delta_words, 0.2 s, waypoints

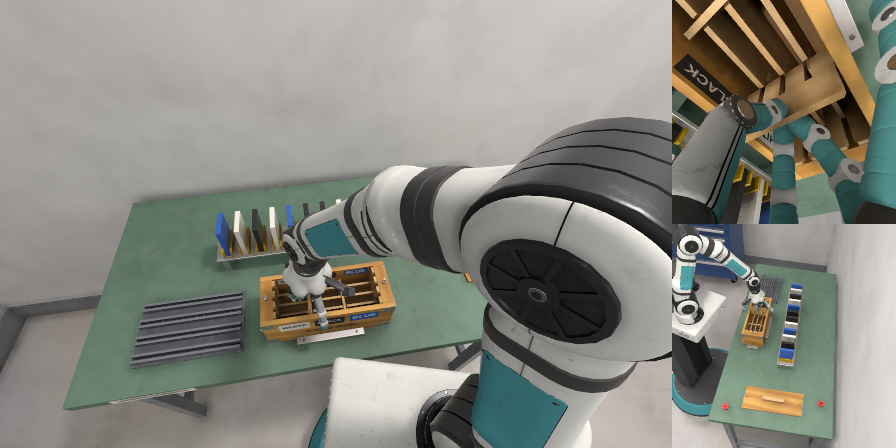R -69 679 326, -8 99 10, -98 -7 -17, 2, tips 0 -10 147, 90 -29 145, 7 7 147, -5 6 149, -100 -32 140. Base. Camera 826, 0 79 62, 100 0 0

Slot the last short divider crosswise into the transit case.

R down 22 tipaway 0 close 2t501515491i500500500m494493495r513480485l499500500 B500500500
